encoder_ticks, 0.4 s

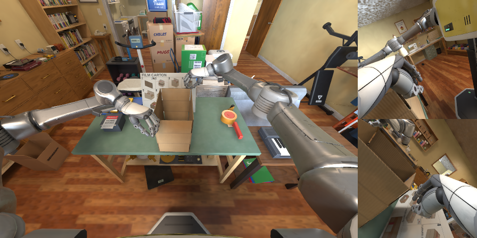R joints 75 32 -66 33 -40 66 83, 809 -66 1063, 20 34 -92, -4 94 34, 10, tips 16 38 134, 25 64 135, 7 64 135, -12 64 131. L joints 52 65 -60 106 -43 63 113, 446 123 1060, -28 -32 -91, 16 92 -37, 10, tips 16 -38 134, 25 -64 136, 7 -64 135, -11 -65 131. Torso joints 766. Base. Head 0 46. Camera 137 2 1466, 69 0 -72, 0 -100 0
2900,2408,1296,2419,1591,2803,2996,10,16,38,134,25,64,135,7,64,135,-12,64,131,2644,2789,1369,3248,1561,2761,3329,10,16,-38,134,25,-64,136,7,-64,135,-11,-65,131,766,0,0,2048,2047,2568

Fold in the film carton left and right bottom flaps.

2929,2336,1283,2392,1583,2757,3025,10,16,38,134,25,64,135,7,64,136,-12,64,131,2694,2700,1343,3257,1509,2694,3420,11,16,-38,134,25,-64,136,7,-64,135,-11,-65,131,767,0,0,2048,2047,2568
